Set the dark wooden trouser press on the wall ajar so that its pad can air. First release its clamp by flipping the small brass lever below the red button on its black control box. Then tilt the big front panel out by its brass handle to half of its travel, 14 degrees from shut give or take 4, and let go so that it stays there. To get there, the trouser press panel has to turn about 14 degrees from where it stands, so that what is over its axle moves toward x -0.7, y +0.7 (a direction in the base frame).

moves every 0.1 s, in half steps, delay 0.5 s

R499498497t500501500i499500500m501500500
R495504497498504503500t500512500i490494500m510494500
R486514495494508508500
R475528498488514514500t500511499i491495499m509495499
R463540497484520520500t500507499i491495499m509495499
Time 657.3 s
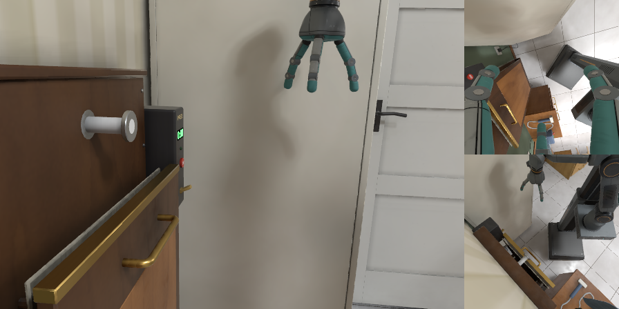C514 R544509441500600500563500423142t500418647i571541647m429541647e582439372

R455550499482524524500t500506500i490495500m510495500
R452554499479528527500t500505500i490494500m510494500
R450558502478528529500t500506500i489494500m511494500
R449560504478528529500t500507500i490494500m510494500
R448562506478528529500t500508500i490494500m510494500
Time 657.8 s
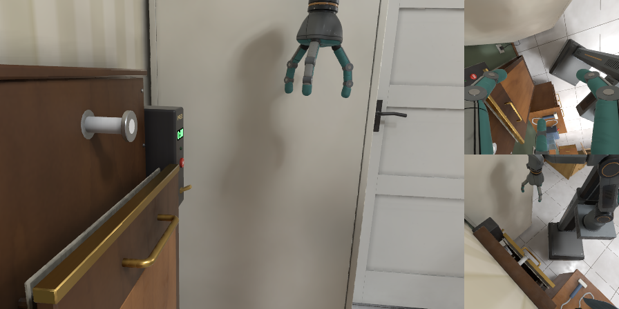C514 R541514440493600494557500418120t500432646i559534647m441534647e581441375

R447564507478530529500t500508500i490494500m510494500
R447564510478530529500t500508500i490494500m510494500
R446564512478528529500t500509500i496497500m504497500
R448564513478528529500t500509500i496497500m504497500
R448564513478528529500t500512500i497498500m503498500
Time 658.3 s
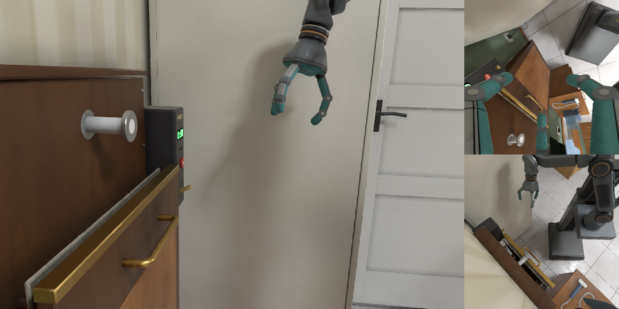C514 R529527441470594482540495408090t500442647i543525647m457525647e579446383

R448564516478530529500t500502500i495497499m505497499
R447564517478530529500t500511498i483491495m517491495
R447564517478530529500t500504499i495497499m505497499
R447562517479528527500t500514497i487493496m513493496
R447562517479528527500t500499501i509505502m492505502
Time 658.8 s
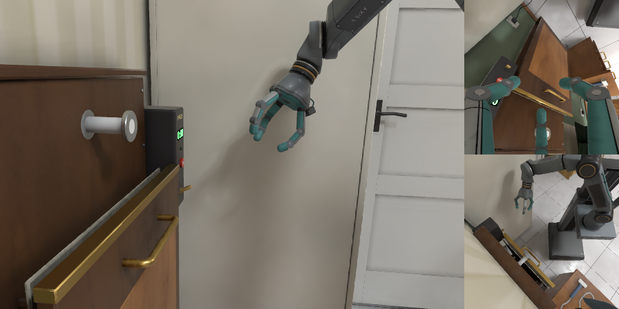C514 R516541443446581476521485403067t500456647i535520647m465520647e577454394

R447560517478528529500m492505502
R449560519478530529500i510506503
R449556519478530529500
R449554519481530528500
R450550517481528528500
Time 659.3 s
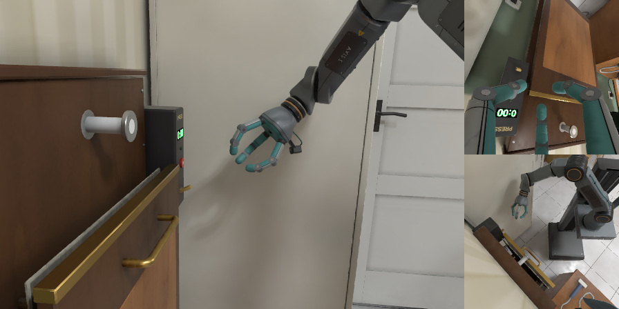C514 R505553447428565477506472404041t500467645i523513644m477513644e574463403

R458540515483524525500
R469530510486518517500
R481518507492512512500
hold
hold
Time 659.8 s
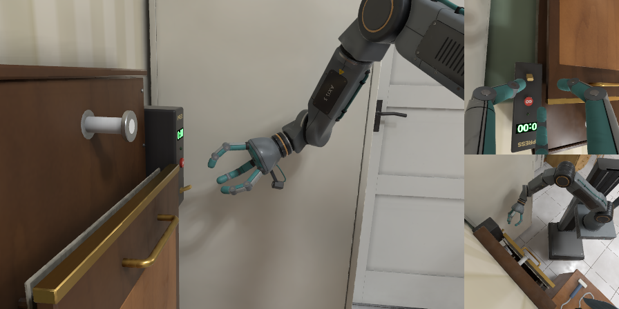C514 R492567453410542486492455411059t500462646i533519647m468519646e568481414

hold
hold
hold
R499496494
hold
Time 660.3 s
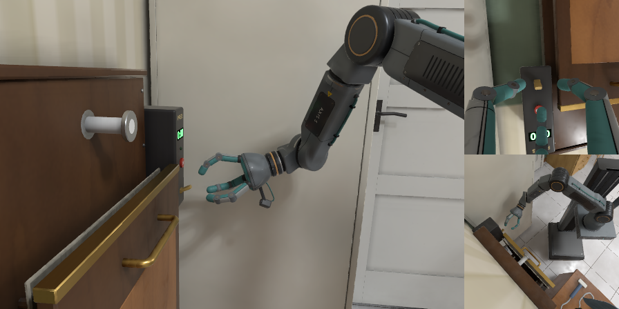C514 R488571455406534492489448415059t500462646i533519647m468519646e566487416

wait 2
R497498498
R483502500
R467508502
R459518504
R462526503500502500500
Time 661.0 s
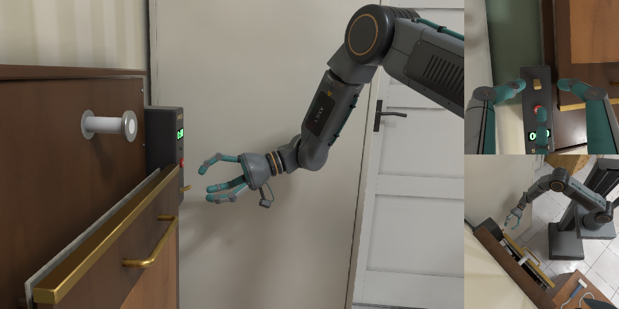C514 R487571454406534492489448415059t500462646i533519647m468519646e566487416

R474530502
R486532500
R494530498500500500500
R499530497
R501530498
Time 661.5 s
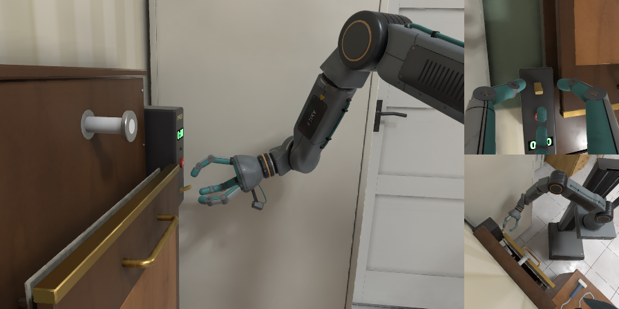C514 R481574455406534492489448415059t500462646i533519647m468519646e562491416

R502532497
R501534496m506496500
R499532497m509493500
R498526496m512491499
Rm513490499
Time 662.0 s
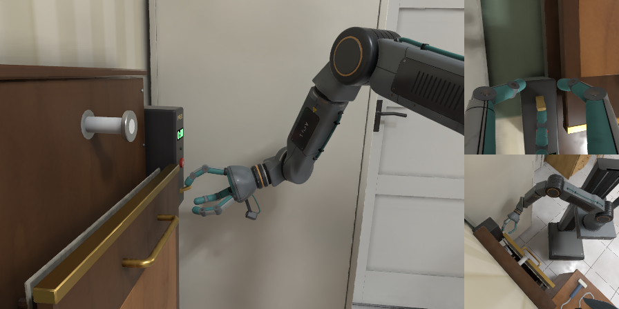C514 R479580455406533492488448416062t500462646i533519647m464521647e560496417

Rm513490499
Rm514489498
Rm516488498
R498504496m517487497
R511490495m518486497
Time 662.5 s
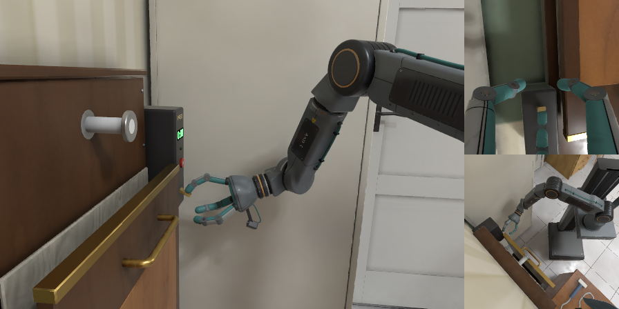C514 R480585456406532492489448416065t500462646i533519647m460524647e560501419

R528474490t500506500i495497500m506494499
R547454474499496494500t500502500i497498500m505497499
R556440453496492495500t500508499i490494498m505498498
R548436422493486493500t500508498i490494497m507497498
R531444393490482491500t500504500i497498500m504499500
R513454374489478488500t500503501i499499501m502499501
R501460366489478488500m502499502
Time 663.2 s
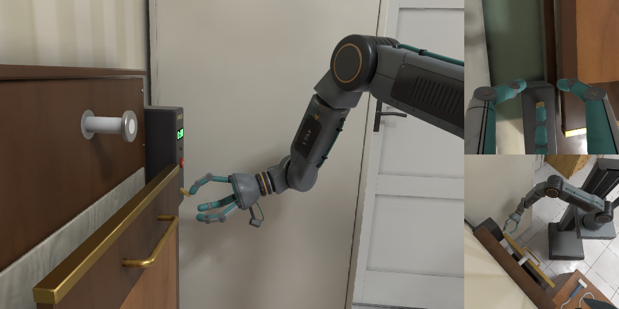C514 R484582454406533492489448416054t500465646i530517647m469517646e562496418

R494466366490478491500t500502501
R488472364490478491500t500501500m502499500
R478478365490478491500t500510496i487493495m512493495
R470484366490478491500t500501500i500500501m502499500
R460494374491482492500i502501501
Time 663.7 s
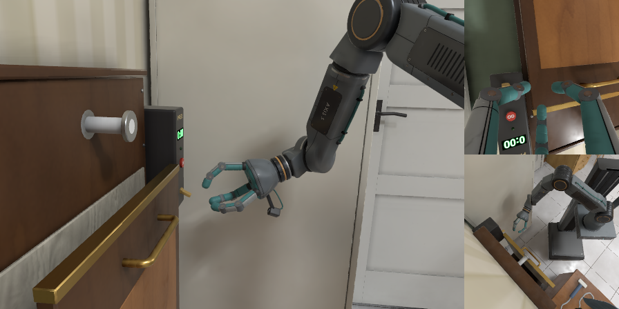C514 R491571432410539479495443418042t500472646i524514646m473515646e565478410

R452502385492486494500t500495502
R450512413495490497500
R453516441t500506500i495497500m505497500
R462518467t500512500i490494500m510494500
R470516480t500512500i489494500m511494500
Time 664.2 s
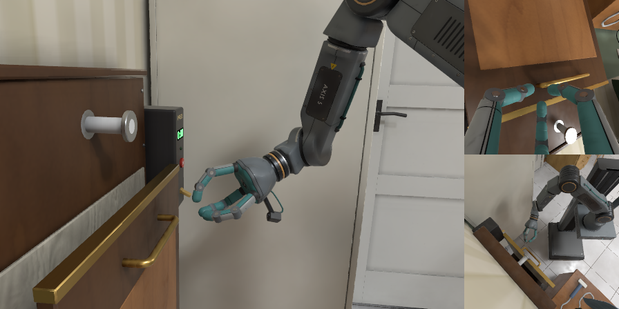C514 R486567403418543462503437422032t500475646i520512646m479512646e557469398

R481510489t500508500
Rt500504497i494497496m506496496
R495500497t500509493i487493490m514492489
Rt500512491i483491487m519489486
Ri484493490
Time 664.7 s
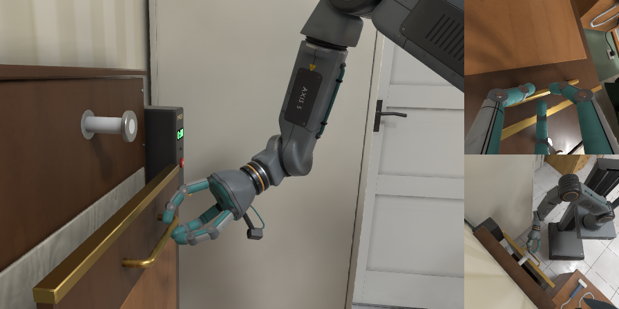C514 R477570389420543458505435424020t500483647i516509647m484509647e548471393

Rt500513494i485496493m520488487
Rt500513494i486499495m521487487
Ri485499494m521487485
Rt500514493m522486485
R502496501t500514492i484499492m523485483
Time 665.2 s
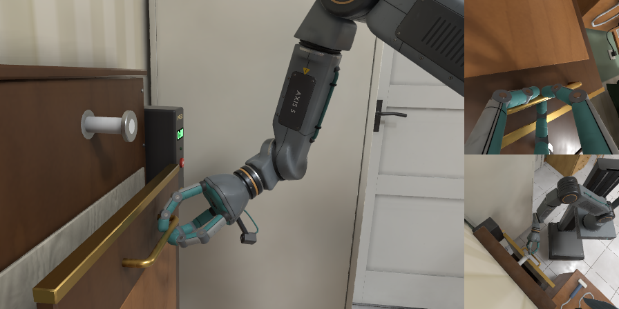C514 R475571389420543458505435424008t500488643i509501641m488507645e547471392

Rt500515492i483500492
Rt500515491i482500491m524484482
Rt500517489i480499489m526483479
Rt500518488i478498487m528481477
Ri478498488
Ri478499488
R510496500
R524496500m528480476
R547500495501500503500i479500489m528480475
R569502494501500506500
R590506491501500506500i479501489m527481476
R603510490501500506500
R609514489500500507500
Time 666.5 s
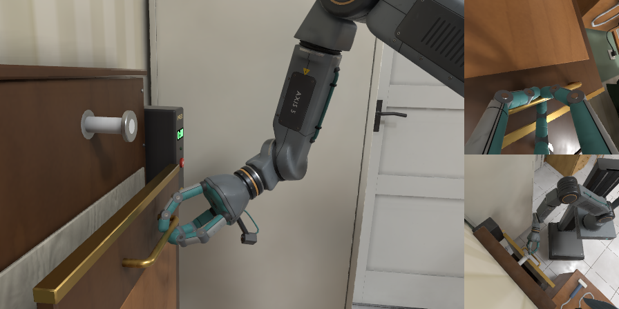C514 R476571389420543458505435424006t500489644i508501642m487507645e547471393

R609518489502500508500i479502490m528480475
R604520488502500508500
R596520490501500506500t499517489i479503490m527480476
R580518492499500504500
R561512493501500503500t499517489m527479475
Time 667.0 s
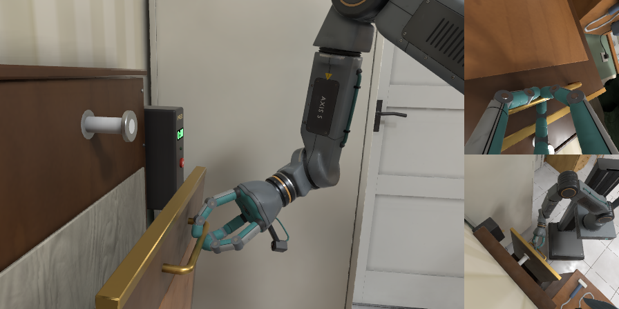C514 R494573387418540458508436424006t500489644i508501642m487507645e555471399

R539506495501500503500
Rt499517489i479505490
hold
hold
hold
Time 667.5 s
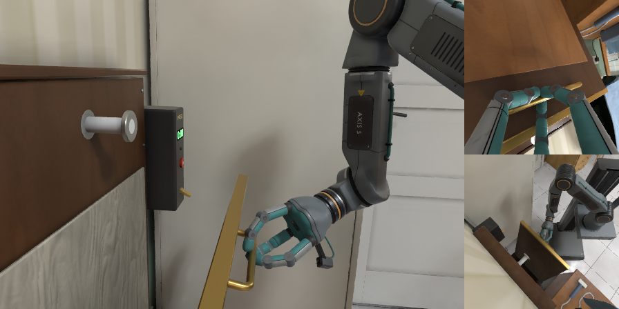C514 R513578385416536458511436424007t500489644i508501642m488507645e566477410

R506496499t500509495i489502496m515488490
Rt500499500i499500500m501500500
R506496502t500498500i502501500m498501500
R506496502t500497500i503503500m497502500
Rt500490500i510508501m491505500
R507494500t500487501i513512503m489506501
R517490507t500487501i511509503m493504501
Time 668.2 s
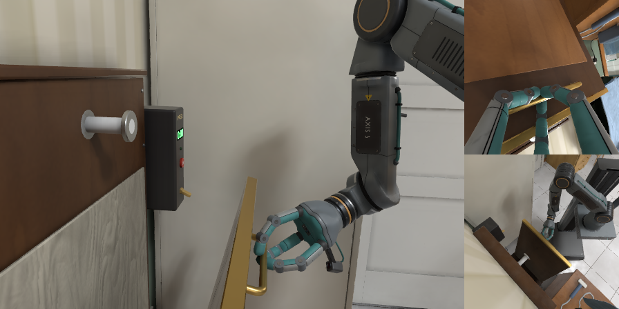C514 R515579385416535458511436424008t500488645i509501643m487508645e567478411

R533484515t500494501i506506502
R554476524t500499500
R568470531t500494501i507505501m493504501
R581464538t500490501i510506501m490505501
R584462540m491505500
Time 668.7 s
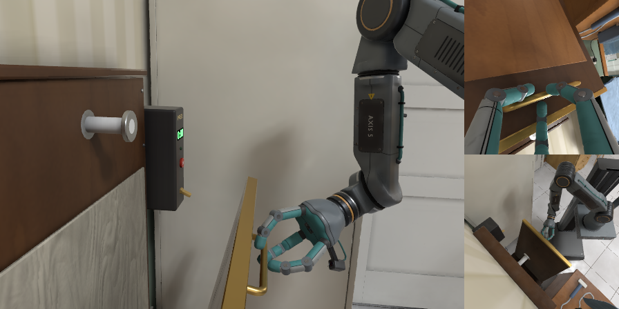C514 R517578386416535459511437423035t500474646i521511645m477513646e569477412

R574468533t500495500
R555476525
R530486513i501501500
hold
hold
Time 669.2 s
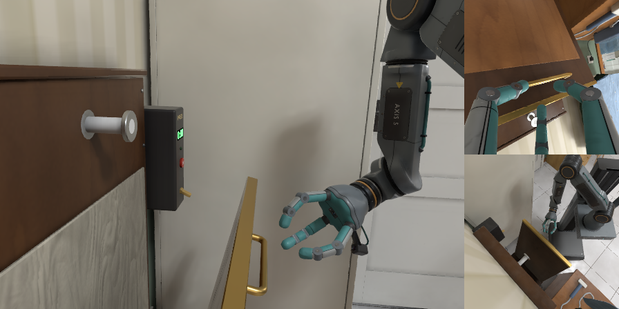C514 R532571393416535459511437423055t500464647i530517647m469518647e586471412

hold
hold
hold
hold
R497500498
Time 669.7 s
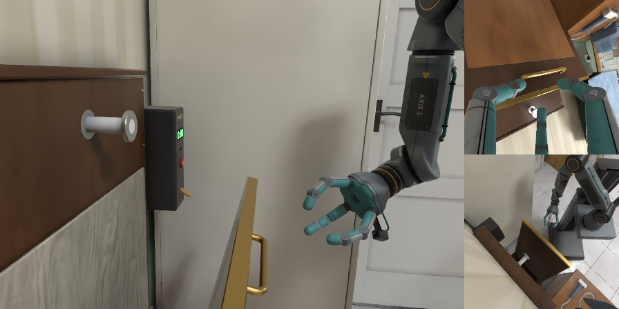C514 R539568397416535458511437424059t500462647i533519647m467519646e593468412

hold
hold
hold
hold
hold
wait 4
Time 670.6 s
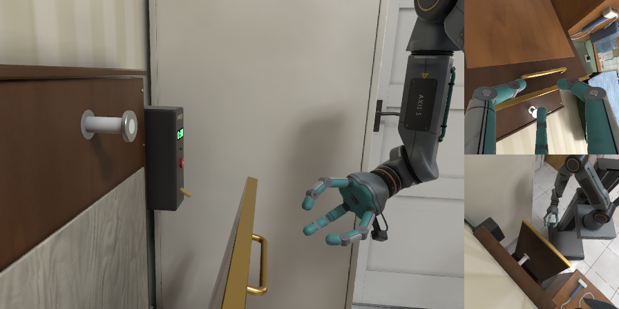C514 R539568397416535458511437424059t500462647i533519647m467519646e593468412

hold
hold
hold
hold
hold
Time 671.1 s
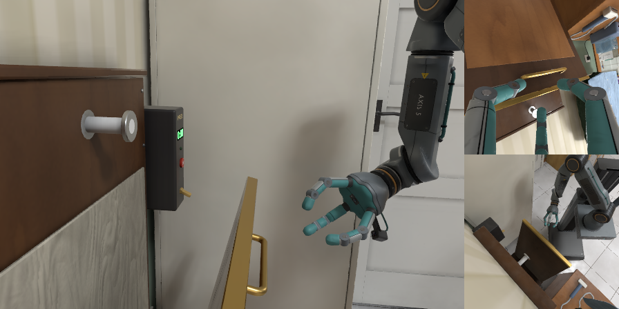C514 R539568397416535458511437424059t500462647i533519647m467519646e593468412

done
